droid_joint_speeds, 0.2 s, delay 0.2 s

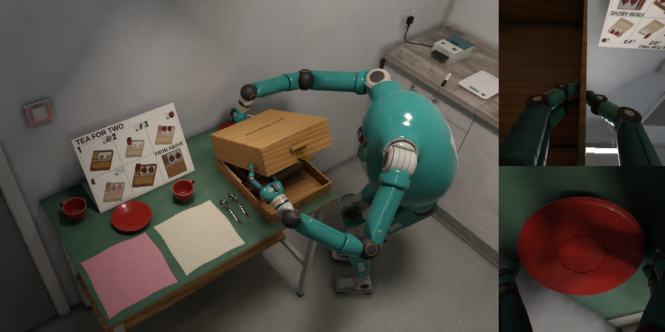R joints 96 40 -52 63 64 -85 -56, 697 -147 15, 25 3 -97, -11 99 0, 126, tips 0 -91 135, 12 90 136, -12 90 136. L joints 35 48 11 101 -43 38 14, 592 264 213, 61 -74 30, 77 64 1, 1, tips 0 10 145, 12 -8 147, -12 -8 146. Torso joints 382. Base. Camera 602 1511 1446, 1 -71 -70, -100 -6 5

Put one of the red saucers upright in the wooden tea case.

[-0.03, -0.02, -0.01, -0.03, -0.02, 0.05, -0.01, 0.00, 0.000, 0.000, 0.000, 0.000, 0.000, 0.000, 0.000, 0.000, 0.000, 0.00, 0.00, 0.00, 0.00, 0.00, 0.00, 0.00, 1.00, 0.000, 0.000, 0.000, 0.000, 0.000, 0.000, 0.000, 0.000, 0.000, 0.000, 0.000, 0.000, 0.00]
